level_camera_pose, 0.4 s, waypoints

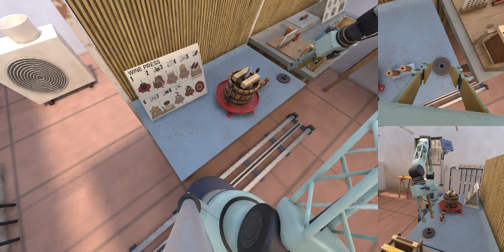R 696 561 708, -7 92 38, 99 2 13, 60. Base. Head 31 64. Camera 1445, 0 90 44, 100 0 0
R674640427493592538599502513060 B500500500 E500500

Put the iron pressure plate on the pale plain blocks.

R676650427496592539599500511060
